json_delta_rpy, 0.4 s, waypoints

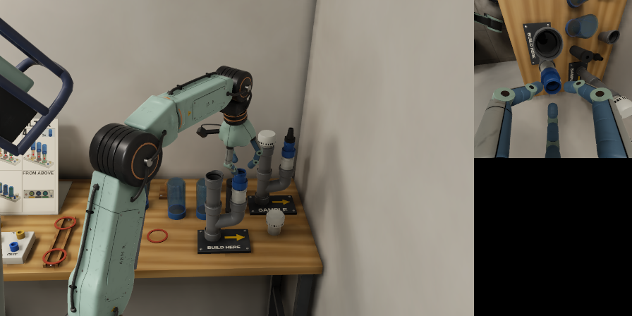R 492 -126 269, 20 -6 -98, 96 -21 21, 39, tips 0 -27 147, 24 14 146, -24 14 147. Base. Camera -528 -415 896, 83 24 -50, 30 -95 4

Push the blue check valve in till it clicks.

{"arm": {"position": {"x": 2.5, "y": -0.9, "z": 3.6}, "rotation": {"roll": 1.7, "pitch": 5.0, "yaw": 0.1}, "grip": 0.10, "thumb": {"thumb_x": 0.0, "thumb_y": 13.2, "thumb_z": 0.1}, "index": {"index_x": -11.7, "index_y": -7.0, "index_z": 0.1}, "middle": {"middle_x": 10.7, "middle_y": -6.1, "middle_z": 0.0}}, "base": {"forward": -0.1, "left": 0.1, "turn_left": 0.0}}
